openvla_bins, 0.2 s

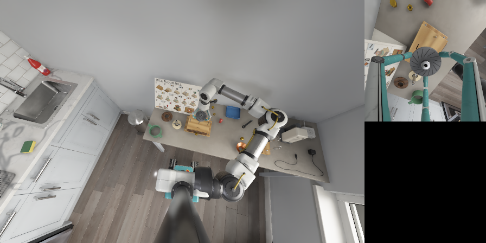R 149 -45 963, 2 42 91, -23 89 -40, 80, tips 0 -46 198, 41 24 199, -40 24 199. Base. Camera 1081, 0 -41 -91

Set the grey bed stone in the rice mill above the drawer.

128 129 130 128 128 128 95 128 128 128 128 128 128 128 128 128 128 128 128
